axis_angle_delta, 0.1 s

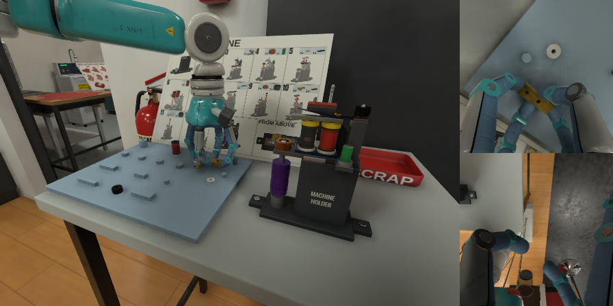R 403 -251 252, 0 0 -100, -69 -73 0, 27, tips 0 -20 111, 94 0 110, 0 20 111, -94 0 110. L 501 213 28, -1 -1 -100, -100 1 1, 11, tips 0 13 120, 27 0 124, 0 -12 120, -27 0 124. Base. Head 22 24. Camera 162 35 213, 85 34 -41, 37 -93 0

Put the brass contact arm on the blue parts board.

right position: 0.0 0.0 0.0; gripper: 2.7; thumb: 0.0 0.0 0.0; index: 0.3 0.0 -0.3; middle: 0.0 0.0 0.0; ring: -0.2 0.0 -0.2
left position: 0.0 0.0 0.1; gripper: 0.0; thumb: 0.0 -0.3 -0.1; index: -1.7 0.0 -0.6; middle: 0.0 0.3 -0.1; ring: 1.9 0.0 -0.7
base: 0.0 0.0 0.0
